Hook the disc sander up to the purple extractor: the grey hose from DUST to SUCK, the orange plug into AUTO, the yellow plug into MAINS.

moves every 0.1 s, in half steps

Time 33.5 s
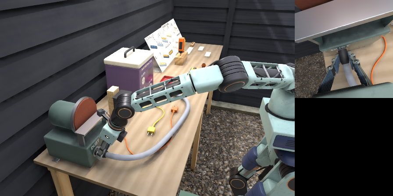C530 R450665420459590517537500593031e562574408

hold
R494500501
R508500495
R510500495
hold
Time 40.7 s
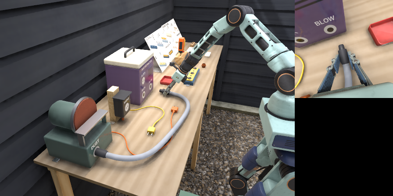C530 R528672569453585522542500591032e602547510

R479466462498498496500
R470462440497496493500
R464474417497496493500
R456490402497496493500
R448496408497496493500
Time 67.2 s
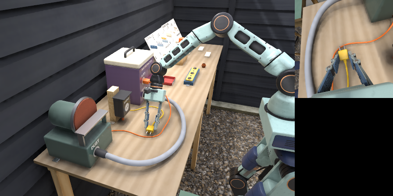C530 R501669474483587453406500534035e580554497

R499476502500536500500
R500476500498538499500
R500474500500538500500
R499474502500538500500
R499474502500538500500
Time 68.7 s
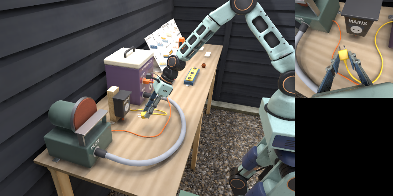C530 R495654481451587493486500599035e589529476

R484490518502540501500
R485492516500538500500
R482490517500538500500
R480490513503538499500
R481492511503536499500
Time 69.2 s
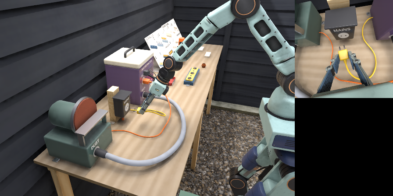C530 R491652485451587510521500598035e583528458

R483494508502532501500
R487494508502524501500
R492496505501514498500
R496498502500506500500
hold
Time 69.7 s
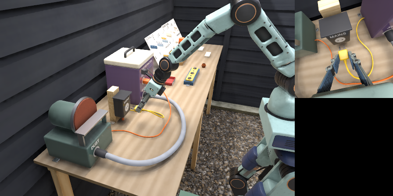C530 R488651486453587518536500593035e579530445

hold
hold
hold
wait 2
R492500502499500497500
R483500503
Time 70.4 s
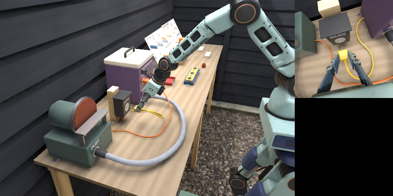C530 R487650487454587517536500593035e579530445

R477500506499500497500
R473500509499500497500e479520491
R472500510e478520493
R474500507e484518499
R478500507e489514502
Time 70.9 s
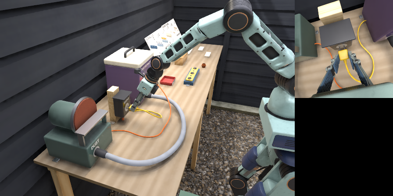C530 R481651489456588517536500593035e574535444

R481498507e492510502
Re494506501
hold
R491500503
hold
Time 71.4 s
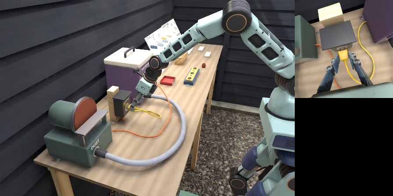C530 R479651489456588516536500593035e573537444

R492500502
R485500505
R478500507
R473500509
R472498510
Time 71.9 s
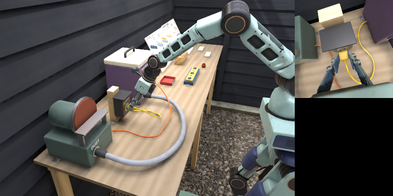C530 R478651490457589516536501593035e572538445

hold
hold
R478498507
hold
R485498505
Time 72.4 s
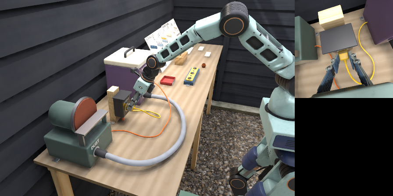C530 R477651490457589516536500593035e571539445

R494498501
R507498497
R509498497
hold
hold
R508496495501500498521
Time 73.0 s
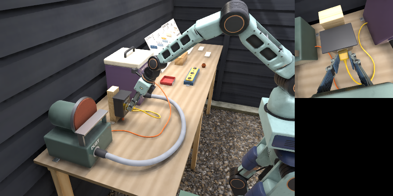C530 R477651490455588517536500593035e572538445

hold
hold
hold
R502500501500500500509
R506490499
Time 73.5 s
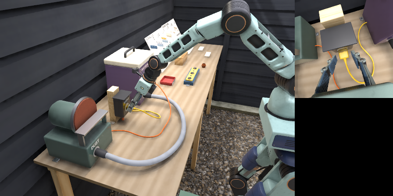C530 R478651490456588517536500593062e573537444

R509478497
R519458493
R528438490498500499520
R547428483
R560428477
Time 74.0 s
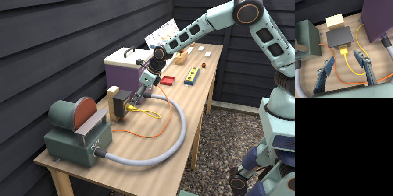C530 R485638487456588517536500593083e582528441

R568432473
R571438472
R567444474
R557452478
R541468484e548478488
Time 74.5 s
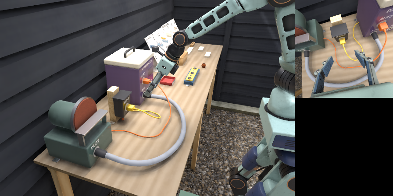C530 R503621480455588517535500594085e603514437

R524482492e527488491
R509492497e510496495
hold
R500500500
hold
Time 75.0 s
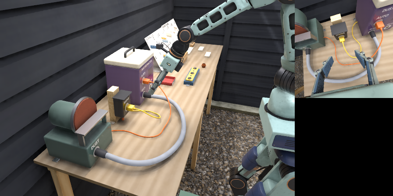C530 R506618479456588517536500593085e607513436

hold
hold
hold
hold
hold
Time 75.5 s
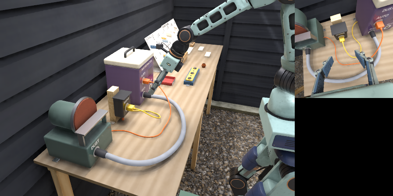C530 R506618479456588517536500593085e607513436

done
